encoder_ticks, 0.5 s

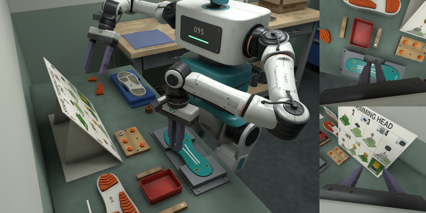R joints 46 88 -34 134 -98 69 27, 437 -302 193, 54 20 -82, 34 -94 0, 76. L joints 72 44 -71 116 -99 101 81, 402 172 84, 0 0 -100, 21 -98 0, 16. Torso joints 380. Base. Camera 873 688 702, -51 -65 -55, -78 62 -1
2571,3045,1666,3570,931,2830,2361,76,2865,2543,1243,3366,919,3199,2975,16,380,0,0,2048

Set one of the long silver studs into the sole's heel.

2572,3043,1667,3571,929,2833,2362,76,2819,2723,1296,3420,938,3180,3250,0,380,0,0,2048
